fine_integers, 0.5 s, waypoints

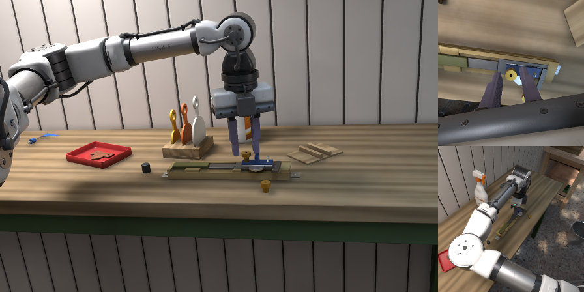R 699 176 59, 0 0 -100, 98 -21 0, 29. Base. Camera 342 -650 401, 32 88 -35, 92 -37 -9
69939,17627,5933,24431,19693,19,2939,0,0,0

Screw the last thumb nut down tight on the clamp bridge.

70004,17128,7432,22705,21653,20,2938,-19,14,0
